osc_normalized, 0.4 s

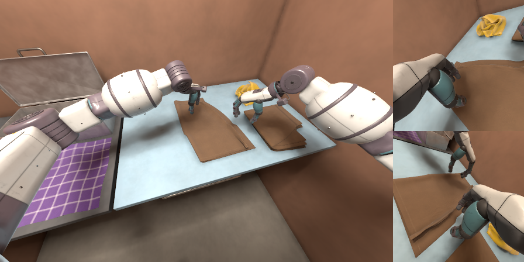R 702 -210 963, 0 0 -100, 59 81 0, 58, tips 22 19 153, 30 97 155, 6 97 155. L 783 45 953, 1 -1 -100, -98 20 -1, 58, tips 21 -19 153, 30 -97 155, 5 -97 155. Base. Head 3 49. Camera 208 3 1406, 66 3 -75, 5 -100 0

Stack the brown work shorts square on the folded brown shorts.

[0.152, 0.230, -0.070, 0.005, -0.008, -0.364, 0.02, 0.000, 0.000, 0.000, 0.000, 0.000, 0.000, 0.000, 0.000, 0.000, -0.281, 0.082, -0.050, 0.006, 0.001, 0.285, 0.02, 0.000, 0.000, 0.000, 0.000, 0.000, 0.000, 0.000, 0.000, 0.000, 0.000, 0.000, 0.000, 0.000, 0.000]
